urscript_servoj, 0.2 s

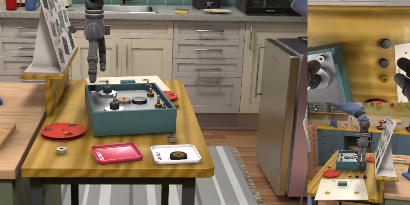R joints 131 19 -139 91 -56 38 -123, 855 -165 112, -1 0 -100, 18 -98 0, 132, tips 0 -78 177, 15 76 178, -15 76 178. Torso joints 549. Base. Camera 355 1443 512, 18 -94 -29, -98 -19 2
servoj([2.2787, 0.3247, -2.4329, 1.5850, -0.9755, 0.6559, -2.1548])
rq_move(34)
set_thumb([0.000, -0.078, 0.177])
set_index([0.015, 0.076, 0.178])
set_middle([-0.015, 0.076, 0.178])
set_torso([0.549])
set_base([0.000, 0.000, 0.0000])

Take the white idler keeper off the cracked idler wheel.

servoj([2.2373, 0.3509, -2.3820, 1.5880, -1.0221, 0.6113, -2.1697])
rq_move(33)
set_index([0.015, 0.077, 0.178])
set_base([0.000, 0.000, 0.0003])
